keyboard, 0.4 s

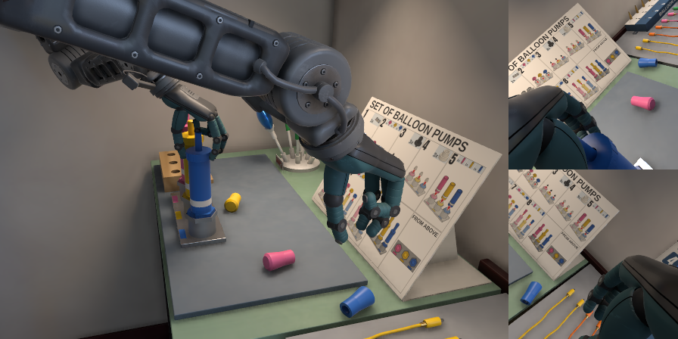R 119 275 472, -1 100 0, 85 1 52, 26, tips 15 26 125, 24 67 126, 6 68 125, -10 40 66. L -116 315 849, 0 100 0, -100 0 6, 45, tips 15 -16 124, 23 -75 125, 6 -76 125, -10 -41 61. Base. Camera 1285, 0 38 92, 100 1 0

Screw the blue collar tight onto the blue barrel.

R> x1 L> a1 f1 s2 e40 x14 ring 0 -1 -4
